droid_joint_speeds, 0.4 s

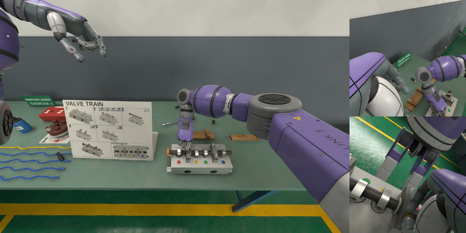R joints 93 13 -101 58 119 -97 -128, 428 -56 107, -4 0 -100, -99 15 4, 0, tips 18 36 105, 19 56 108, 6 44 67, -10 41 59. L joints 90 41 -20 73 102 -111 13, 461 224 488, -40 -49 -77, -77 64 0, 25, tips 15 -19 125, 15 -75 125, 6 -43 74, -10 -40 66. Torso joints 513. Base. Head 0 42. Camera 117 0 575, 74 0 -67, 0 -100 0

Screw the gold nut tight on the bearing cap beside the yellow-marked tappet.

[-0.07, 0.68, 0.12, 0.76, 0.13, 1.11, 1.47, 1.00, 0.000, 0.000, 0.000, 0.000, 0.000, 0.000, 0.000, 0.003, -0.007, 0.000, 0.003, -0.004, -0.01, 0.00, 0.00, 0.00, 0.00, 0.00, -0.01, 0.74, 0.000, 0.000, 0.000, 0.000, 0.000, 0.000, 0.000, 0.000, 0.000, 0.000, 0.000, 0.000, 0.001, 0.000, 0.000, 0.000, 0.00, 0.00]
